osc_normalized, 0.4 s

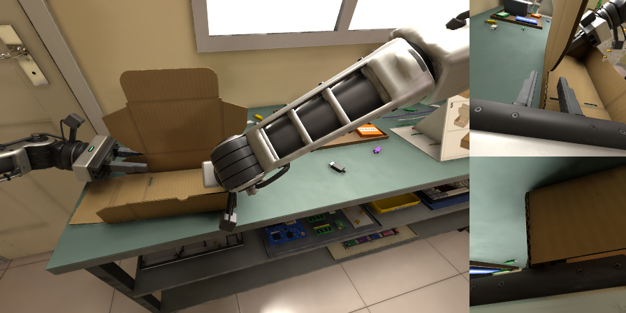R 421 49 803, 59 14 -79, -23 97 0, 9. L 429 262 829, 21 -95 -23, -98 -21 0, 34. Base. Head 6 41. Camera 124 8 1134, 75 8 -66, 10 -99 0

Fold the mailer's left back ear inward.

[0.000, 0.000, 0.000, 0.000, 0.000, 0.000, 1.00, -0.181, 0.195, -0.048, 0.205, 0.048, 0.006, 0.39, 0.000, 0.000, 0.000, 0.000, 0.000]
